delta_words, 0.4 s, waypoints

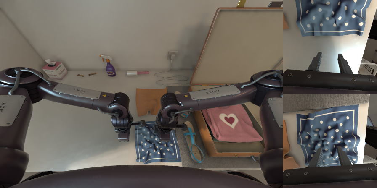R 107 613 186, 0 100 -1, -1 -1 -100, 40. L -81 613 188, 0 100 0, -1 0 -100, 44. Base. Head 0 52. Camera 724, 0 79 62, 100 0 0

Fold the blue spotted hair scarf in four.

R right 44 down 6 away 42 tipaway 1 close 2 L right 24 down 6 away 44 tipaway 1 close 10 B500501500 E500500
